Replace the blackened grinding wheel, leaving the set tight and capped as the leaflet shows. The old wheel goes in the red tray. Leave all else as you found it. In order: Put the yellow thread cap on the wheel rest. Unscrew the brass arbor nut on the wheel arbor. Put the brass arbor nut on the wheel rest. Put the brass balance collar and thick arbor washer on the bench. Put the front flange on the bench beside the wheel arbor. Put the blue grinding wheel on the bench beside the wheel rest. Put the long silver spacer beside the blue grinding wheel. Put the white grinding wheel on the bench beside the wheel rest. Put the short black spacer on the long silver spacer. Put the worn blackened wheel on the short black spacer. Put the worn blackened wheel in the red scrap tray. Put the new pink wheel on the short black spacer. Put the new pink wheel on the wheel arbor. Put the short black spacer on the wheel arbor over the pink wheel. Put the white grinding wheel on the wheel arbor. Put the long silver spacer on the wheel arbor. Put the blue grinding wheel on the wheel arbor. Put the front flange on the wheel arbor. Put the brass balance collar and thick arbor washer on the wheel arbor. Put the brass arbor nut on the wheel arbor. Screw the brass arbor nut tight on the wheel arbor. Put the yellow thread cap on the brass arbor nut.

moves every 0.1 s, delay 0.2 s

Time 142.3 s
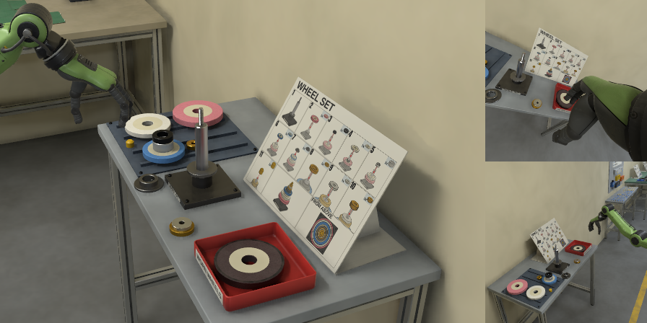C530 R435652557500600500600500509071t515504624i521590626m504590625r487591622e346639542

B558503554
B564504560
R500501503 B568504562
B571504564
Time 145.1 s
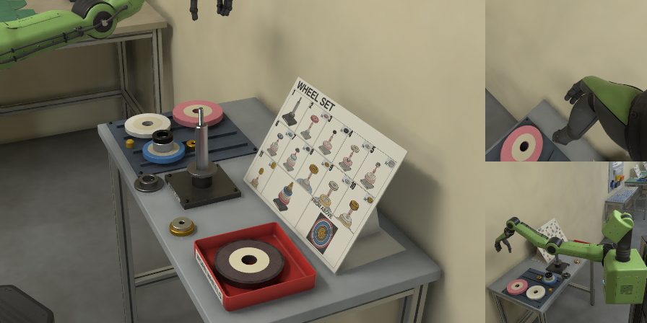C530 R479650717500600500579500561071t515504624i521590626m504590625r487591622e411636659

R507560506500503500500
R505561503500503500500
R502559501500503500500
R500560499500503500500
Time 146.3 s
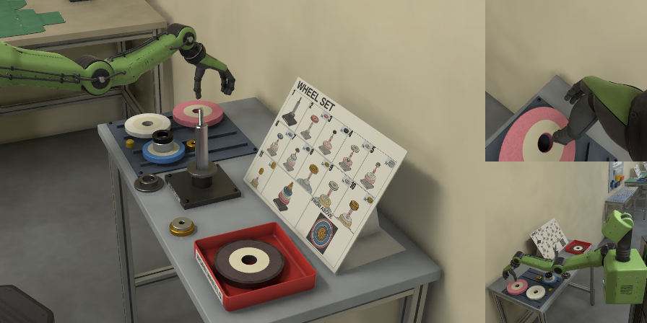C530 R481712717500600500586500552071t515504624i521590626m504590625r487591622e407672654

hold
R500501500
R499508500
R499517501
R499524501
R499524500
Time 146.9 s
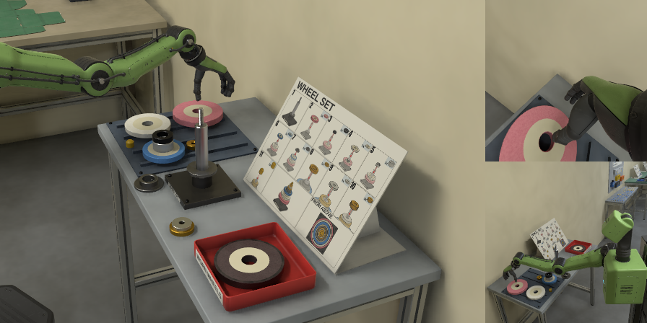C530 R481713717500600500585500552071t515504624i521590626m504590625r487591622e407674654

R499520500500499500500
R500515500
R500508500
hold
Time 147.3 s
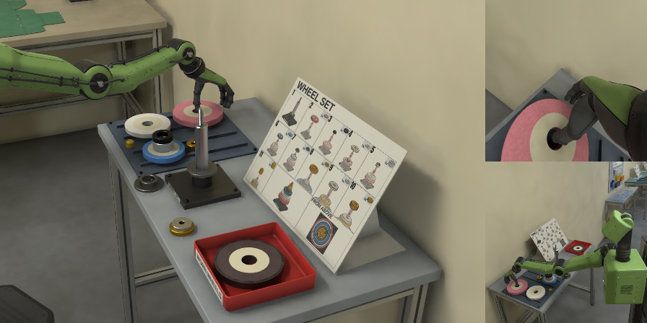C530 R481723717500600500585500552071t515504624i521590626m504590625r487591622e406675654

hold
hold
Rt500509500i500492500m500492500r500492500
Rt500513500i500489500m500488500r500489500
Rt500512500i500489500m500488500r500489500
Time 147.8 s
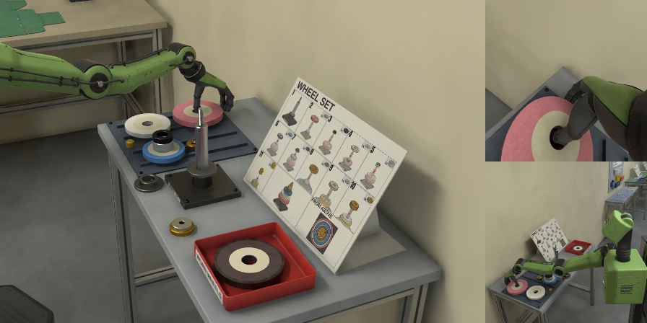C530 R481725717500600500585500553071t515504624i521590626m504589625r487590622e406675654

Rt500511500i500488500m500491500r500488500
Rt500507500i500496500m500497499r500496500
Rt502526496i499487498m500492498
Rt504544487i499478495m500488496
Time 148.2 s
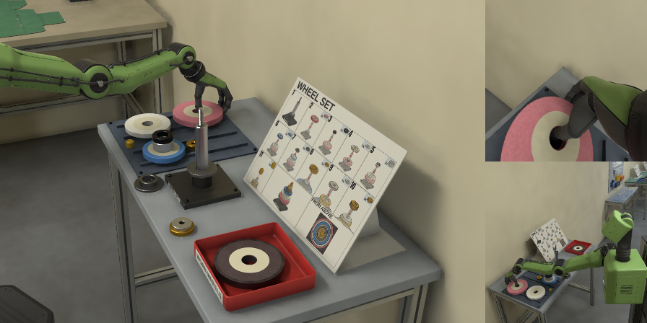C530 R481725717500600500585500553054t515512625i521580626m504581626r487576622e406675654

Rt504548484i499474494m500485496r501495499
R500497500t505548482i499471492m500482495r501492498
R501493500
R501485500
R500475500501501499500
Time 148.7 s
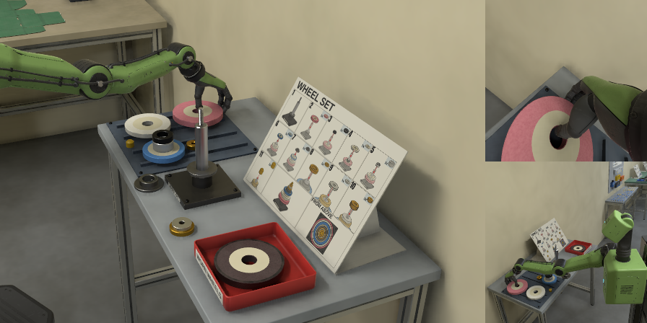C530 R480725717500600500585500553051t515514625i521580626m503581626r487576622e406675654

R496469496500502500500
R490466490500502500500
R484468486500503501500
R480472484500503501500t501548482m502484496
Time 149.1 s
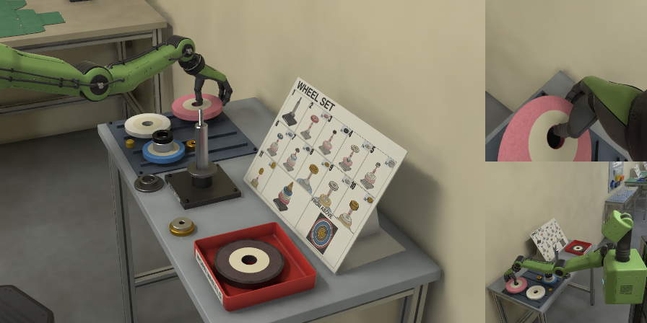C530 R480718717500600500586499552051t518514625i520579625m503580625r488574621e406677653

R480477485499503501500
R484481488
R490487493
hold
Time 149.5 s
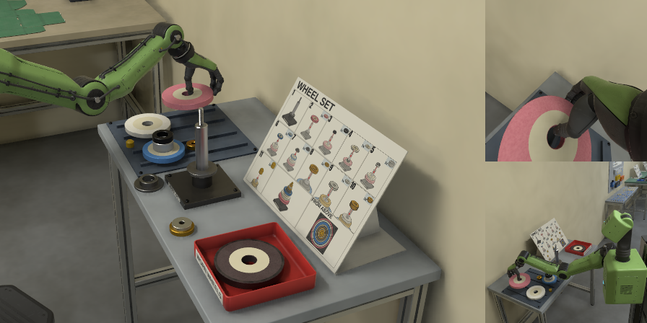C530 R473707710501600501588499548051t517514625i520579625m504580625r488574621e404685648

Rt500548482i500472493
hold
hold
hold
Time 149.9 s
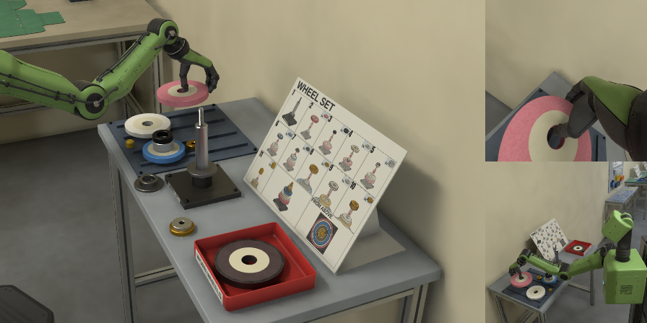C530 R471705708501600500588499548051t517514625i520579625m504580625r488574621e404686647

R498497501500501502500
R498496501
R498496501
hold
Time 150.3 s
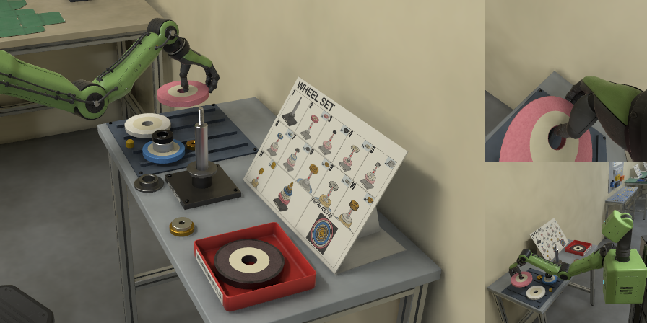C530 R471705708500600500588500547051t516513625i521579625m504580625r488575621e404686647

hold
hold
B496500497
B484500489
B468500480
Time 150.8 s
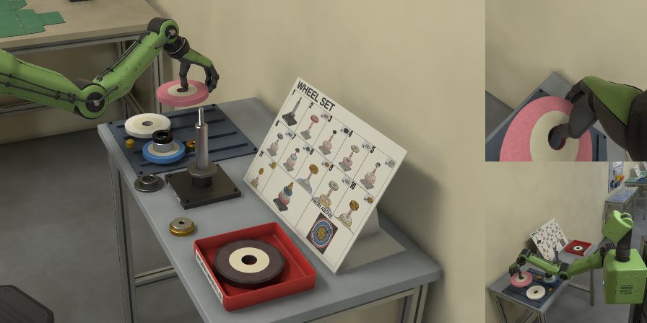C530 R471704709500600500588500547051t516513625i521579625m504580625r488575621e404686647

B454501476
R495493497 B447500473
R497495499 B447500472
B453500475
